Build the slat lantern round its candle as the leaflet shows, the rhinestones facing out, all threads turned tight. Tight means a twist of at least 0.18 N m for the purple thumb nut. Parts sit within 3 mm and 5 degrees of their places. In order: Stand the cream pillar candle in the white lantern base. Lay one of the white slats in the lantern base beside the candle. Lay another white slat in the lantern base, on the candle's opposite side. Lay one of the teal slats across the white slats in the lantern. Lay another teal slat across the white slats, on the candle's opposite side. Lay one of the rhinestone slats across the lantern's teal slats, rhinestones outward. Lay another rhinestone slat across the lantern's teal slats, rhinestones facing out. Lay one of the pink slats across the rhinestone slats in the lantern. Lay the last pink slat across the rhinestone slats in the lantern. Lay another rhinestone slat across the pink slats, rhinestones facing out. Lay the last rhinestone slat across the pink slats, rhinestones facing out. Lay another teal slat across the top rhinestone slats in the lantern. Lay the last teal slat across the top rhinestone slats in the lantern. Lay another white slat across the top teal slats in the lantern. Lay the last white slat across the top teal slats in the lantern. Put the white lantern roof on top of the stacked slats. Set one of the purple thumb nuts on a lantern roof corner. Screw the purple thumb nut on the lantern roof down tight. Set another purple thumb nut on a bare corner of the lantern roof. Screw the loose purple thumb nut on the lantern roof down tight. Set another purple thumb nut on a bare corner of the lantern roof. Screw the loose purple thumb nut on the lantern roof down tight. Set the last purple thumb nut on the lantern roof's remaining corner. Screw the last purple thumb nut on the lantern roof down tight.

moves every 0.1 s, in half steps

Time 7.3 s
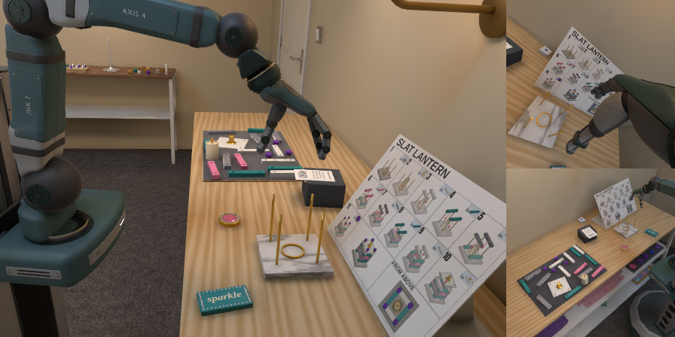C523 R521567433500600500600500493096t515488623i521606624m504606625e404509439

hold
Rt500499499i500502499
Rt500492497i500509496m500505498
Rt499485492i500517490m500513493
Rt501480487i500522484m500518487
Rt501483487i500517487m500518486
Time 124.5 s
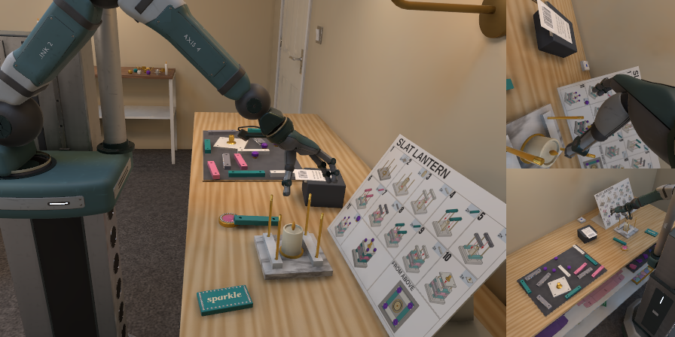C523 R537598457524591467586496552096t515481619i521614619m504616619e432496452

R506504501i500505497
Rt500497498
hold
B499500502
B495500512
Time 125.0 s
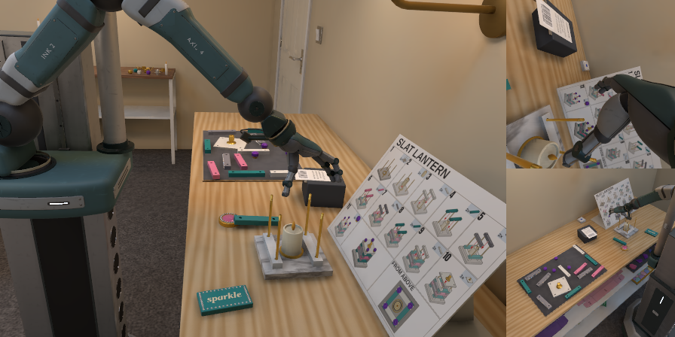C523 R538599458525591467585496552096t515475615i521619616m504620617e432497452

R498500501 B489500529
R499500506 B484499546
B480499558
B477499565
B475498567
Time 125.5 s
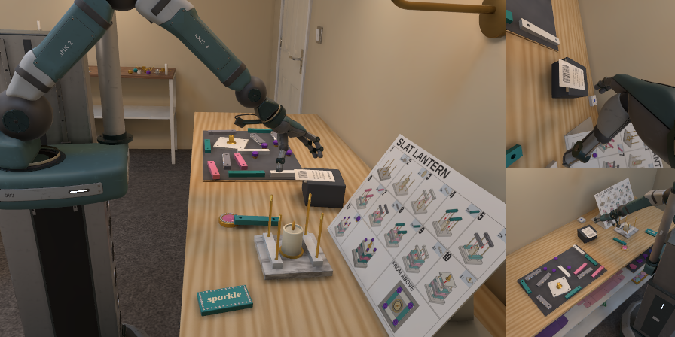C523 R534599500531591473573495568096t515475615i521619616m504620617e432497470

R498498501 B476498566
B478499558
R499500498 B483499546
B488499533
R500500497 B494500517
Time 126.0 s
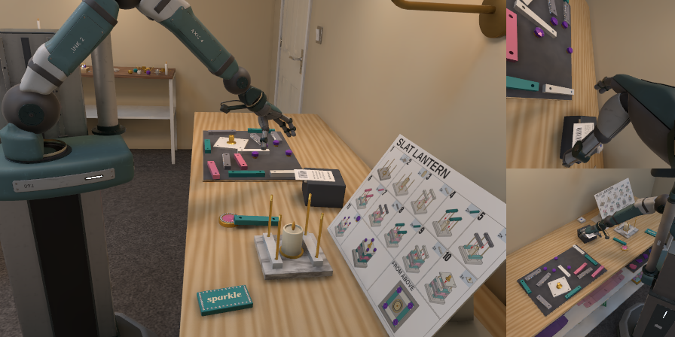C523 R523599537535591479560496580096t515475615i521619616m504620617e427496492

B494500505
B486500503
B473500506
B460499510
B450499513
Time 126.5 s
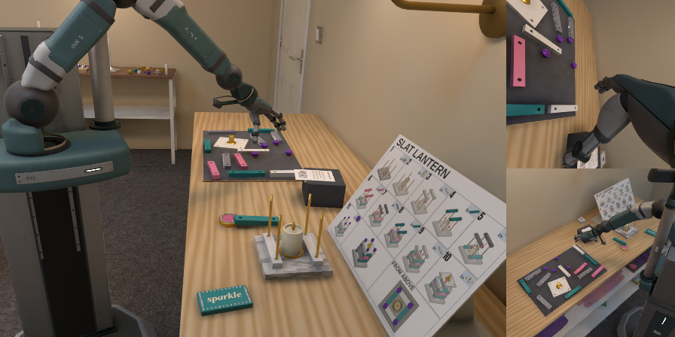C523 R515599553536591480558495581096t515475615i521619616m504620617e422496503

B443499514
B438499514
B436499516
B438499516
B443499515
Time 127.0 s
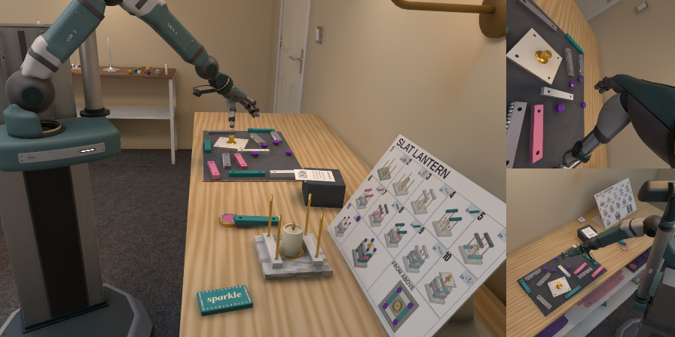C523 R495599590537591482553496585096t515475615i521619616m504620617e405496534

B449499512
R500500497 B459500510
B471500507
B484500505
hold
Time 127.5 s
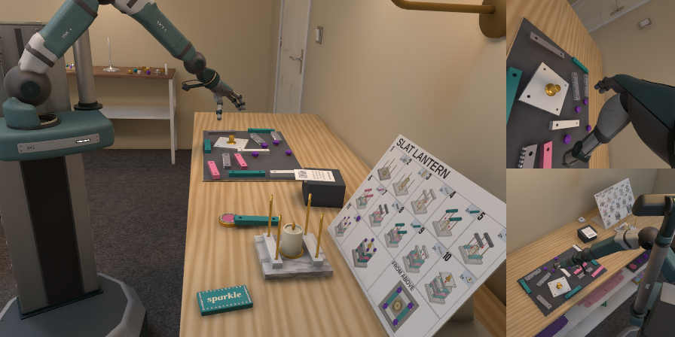C523 R484599608537591483551496586096t515475615i521619616m504620617e394496553

hold
hold
hold
hold
hold
hold
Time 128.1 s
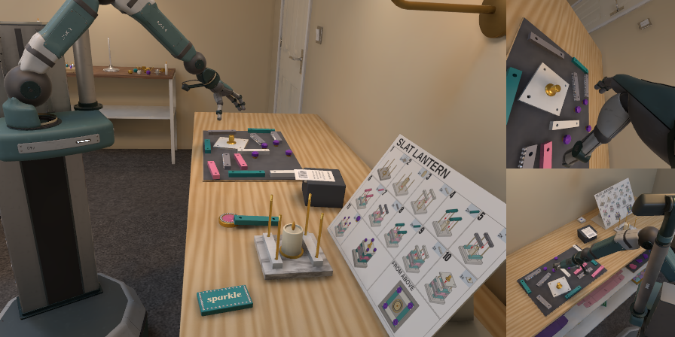C523 R484599608537591483551496586096t515475615i521619616m504620617e394496553

R506478491500502500500
R514462475500506500500
R532474445498512501500
R550498418498516504500
R560516398498520504500
